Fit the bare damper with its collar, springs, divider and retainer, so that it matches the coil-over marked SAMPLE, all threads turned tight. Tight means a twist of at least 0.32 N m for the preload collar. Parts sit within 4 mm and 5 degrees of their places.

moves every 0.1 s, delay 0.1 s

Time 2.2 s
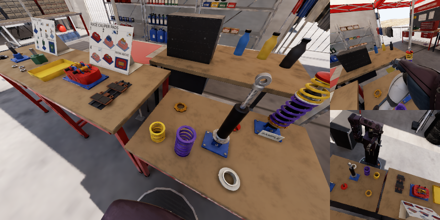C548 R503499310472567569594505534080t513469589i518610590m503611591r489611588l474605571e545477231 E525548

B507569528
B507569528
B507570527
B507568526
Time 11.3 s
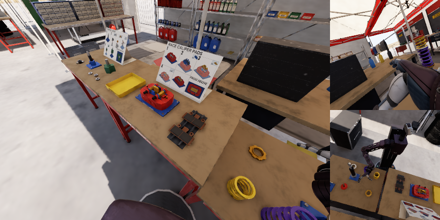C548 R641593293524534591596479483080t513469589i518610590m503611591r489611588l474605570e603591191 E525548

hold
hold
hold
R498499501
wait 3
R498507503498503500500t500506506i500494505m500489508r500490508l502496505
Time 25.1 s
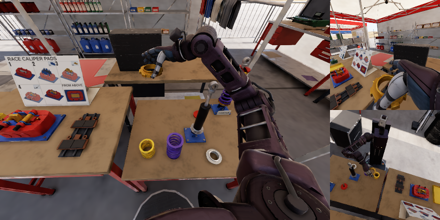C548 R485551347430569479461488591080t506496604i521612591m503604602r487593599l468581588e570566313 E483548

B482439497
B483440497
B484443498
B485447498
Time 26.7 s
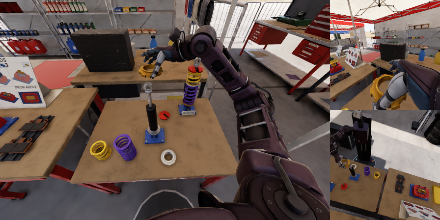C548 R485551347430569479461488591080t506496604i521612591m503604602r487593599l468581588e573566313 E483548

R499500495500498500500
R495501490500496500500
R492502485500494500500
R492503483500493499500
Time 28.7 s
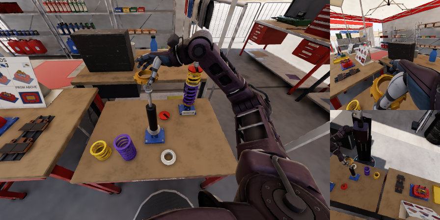C548 R482552339434569470449488585080t506496604i521612591m503604602r487593599l468581588e572568314 E483548

R500520500
R500535500499501500500
R500547500
R500554499500500500500
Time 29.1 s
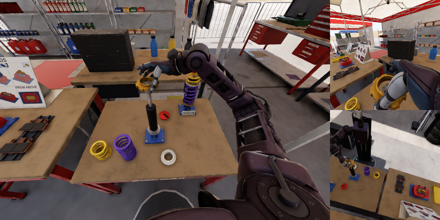C548 R482563339433568470450489586080t506496604i521612591m503604602r487593599l468581588e574573311 E483548

R499555499
R499551498
R499544499
R499534499
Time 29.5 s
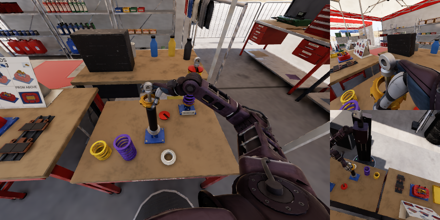C548 R482585339433568470450488586080t506496604i521612591m503604602r487593599l468581588e578584305 E483548

R499529499
R500534499
R500542499
R499550499
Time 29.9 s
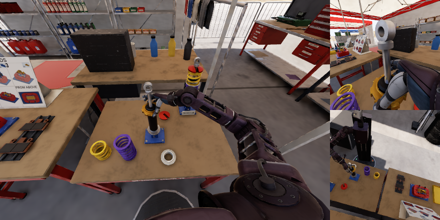C548 R482600339433568470450488586080t506496604i521612591m503604602r487593599l468581588e579590300 E483548

R499555499
R499557499
R499555499t503528501i500499500r503488503l503493503
R499547499t504528502i501500500e494513492
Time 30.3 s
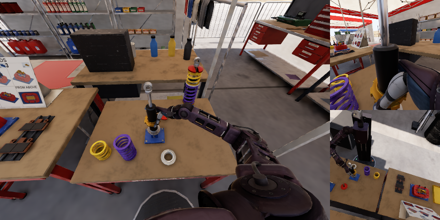C548 R482623339433568470450488586080t506496604i521612591m503604602r487593599l468581588e578598295 E483548

R499538499t504526502i501500500
R499527498t498525501r503487503
R498517499500501500500t491523500
R497510499500504500500t486523499i499500500
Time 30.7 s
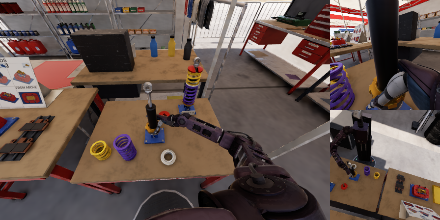C548 R482637339433568470450488586080t514499605i521612591m503604602r487593599l469580589e575603292 E483548

R497505499500507500500
R497500498500511500500
R497500498500514500500
R497500498500513500500
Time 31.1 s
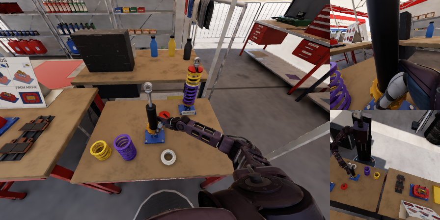C548 R482640340430569479461488591080t507497604i520612591m503604602r488593599l469582589e575606289 E483548

R498499499500510500500t501524502
R498499499499506500500t502524502i501499501
hold
R498499499500501500500t499524502
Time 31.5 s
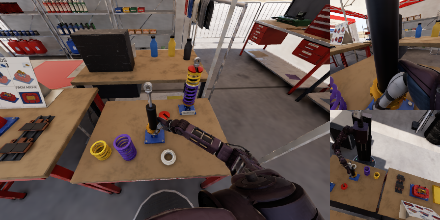C548 R481639340428569487472488595080t509496604i521612591m503604602r488593599l469582589e573612283 E483548

R498499499t498524501i501501499
Rt496524501i501504496
Rt498512501i500502498r501494502l501497501
R498499499t500499500i499499501r500499500l500500501
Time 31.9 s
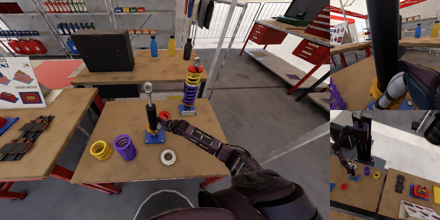C548 R481640340428569488472488595080t509497604i522613589m503604602r488593599l469582589e573613282 E483548

Rt500497499i499499500m500502498r500502499l500501500
Rt500495498i500502498m500505497r500504497l500504498
Rt503488494i499504495m500509491r501510493l500509495
Rt501485493i498498501m500504494r501510493l505516488
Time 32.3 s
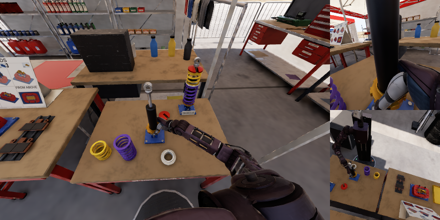C548 R481640340428569488472488595080t509493603i521614588m503607600r488596597l468585587e573613282 E483548

Rt500486494i497492505m500499497r501506497l505515488
Rt501491496i497489507m500495500r501502500l504508493
Rt502494497i498490506l504503497e505493507
Ri499492504e510485514
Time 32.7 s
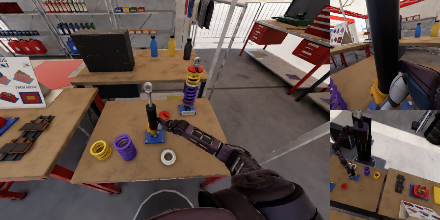C548 R481639340428568487472489595080t511478596i518606593m503606596r489605593l473600576e573613282 E483548

Ri499495503m500499501e511481517
Re509480517
Ri500500501e508480517
R499501500499500501500i500501500m500499500e505482515
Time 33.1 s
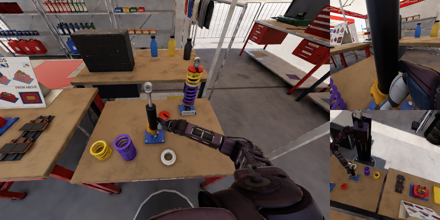C548 R481639340428568487472488595080t512475595i517600597m503605596r489604593l475601575e576606288 E483548

R499509503491504505500i501502499e500492509
R499517506483508510500i501502499e495501503
R501514498486507509500i501502499e499506496
R505506488494504504500i500502499e506507487
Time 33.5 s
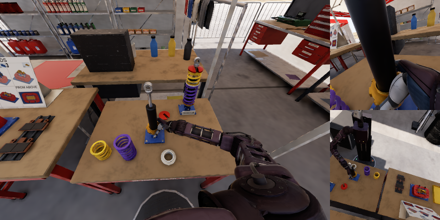C548 R481643341421559483480501598080t512475595i517602596m503604596r489604593l476601575e576602292 E483548

R514501484499508500500
R523500486500515500500
R524501480500520500500
R519500470500521500500i499493504
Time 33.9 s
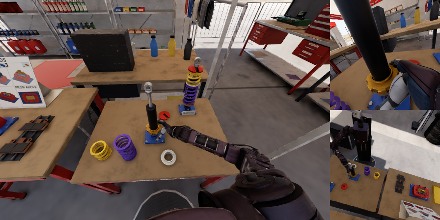C548 R488644336418557493494504600080t512475595i518609592m503605596r489604593l476601575e580608281 E483548

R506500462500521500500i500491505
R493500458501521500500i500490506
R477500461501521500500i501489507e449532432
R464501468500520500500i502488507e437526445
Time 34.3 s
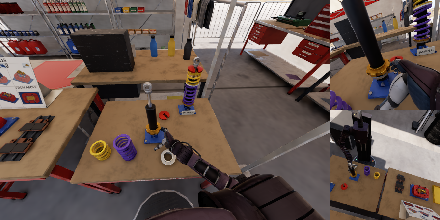C548 R489644322420557519525503597080t512475595i515608592m503604596r489604593l476601575e574622253 E483548

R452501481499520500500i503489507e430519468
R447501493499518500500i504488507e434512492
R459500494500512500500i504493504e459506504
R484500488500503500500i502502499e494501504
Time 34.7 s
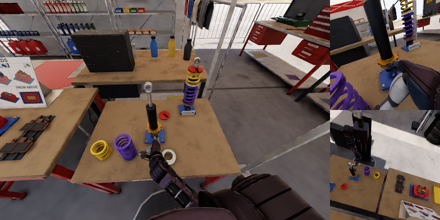C548 R472644316428557540551504586080t513475595i517597599m503604596r489604593l476601575e548630238 E483548

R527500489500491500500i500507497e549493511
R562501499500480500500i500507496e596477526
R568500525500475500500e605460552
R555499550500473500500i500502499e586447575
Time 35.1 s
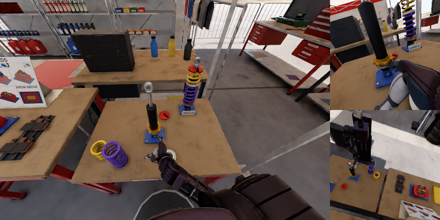C548 R486645314423557528536503593080t513475595i518602596m503604596r489604593l476601575e563627244 E483548

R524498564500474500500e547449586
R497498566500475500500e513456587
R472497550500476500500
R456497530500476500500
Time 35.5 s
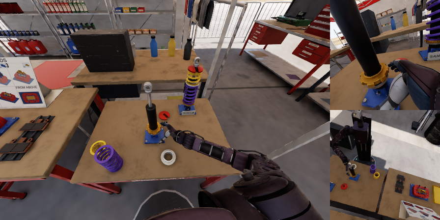C548 R492645337418557498500504600080t513475595i518604595m503604596r489604593l476601575e584608276 E483548

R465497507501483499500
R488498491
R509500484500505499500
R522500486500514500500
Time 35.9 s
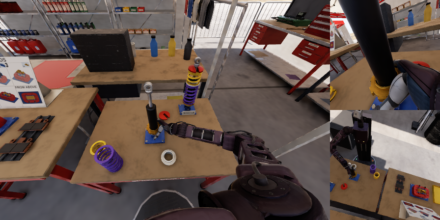C548 R482644338420557484482503598080t513475595i519605595m503604596r489604593l476601575e578600293 E483548

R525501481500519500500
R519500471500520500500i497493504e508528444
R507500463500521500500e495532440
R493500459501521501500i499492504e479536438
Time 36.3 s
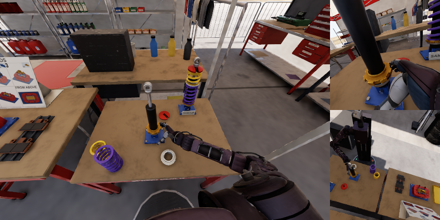C548 R491644330418558505508504600080t513475595i517608592m503604596r489604593l476601575e583609275 E483548

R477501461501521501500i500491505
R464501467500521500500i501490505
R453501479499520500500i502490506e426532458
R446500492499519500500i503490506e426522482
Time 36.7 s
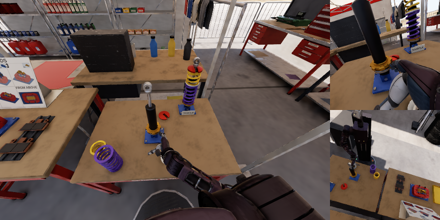C548 R483644317424557530539503592080t512475595i514605593m503604596r489604593l476601575e568625250 E483548

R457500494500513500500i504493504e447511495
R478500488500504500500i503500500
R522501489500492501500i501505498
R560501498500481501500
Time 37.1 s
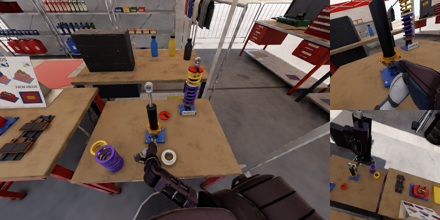C548 R471645313429557540551503586080t513475595i518598597m503604596r489604593l476601575e548630243 E483548

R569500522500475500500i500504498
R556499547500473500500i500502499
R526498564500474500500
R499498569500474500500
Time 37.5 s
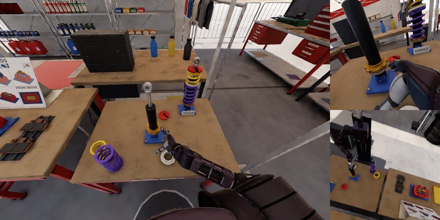C548 R494645324419557514519503598080t513475595i518603595m503604596r489604593l476601575e581617258 E483548

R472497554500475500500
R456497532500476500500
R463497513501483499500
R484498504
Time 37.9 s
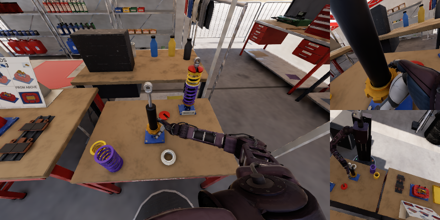C548 R483644341419556485484503599080t513475595i518604595m503604596r489604593l476601575e579601290 E483548

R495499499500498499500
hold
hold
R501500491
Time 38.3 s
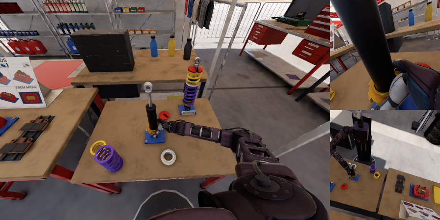C548 R481644342420557482481503598080t513475595i518604595m503604596r489604593l476601575e576599296 E483548

R505500484500501500500
R515500483500508500500
R523500486500515500500
R525501479500520500500i498496502
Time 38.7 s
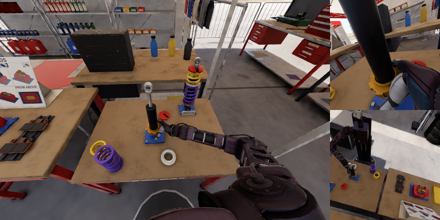C548 R485644337419557488488504599080t513475595i519608592m503606595r489604593l476601575e580602290 E483548

R518501469501521500500i498493504
R505500461501521500500i499493504m501498501
R491500458500521501500i499491505m501499500
R475501462500521501500i501490506
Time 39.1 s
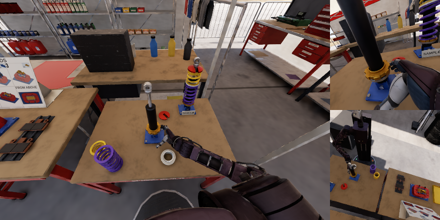C548 R491645326419558512517503598080t512475595i516609592m503604596r489604593l476601575e581614267 E483548

R462501469500521500500i502490506m500501500e437535447
R450501481500520500500i503490506m500501500e424529462
R446500493500518500500i503489506e428519485
R460501493499511500500i504493504e456509500
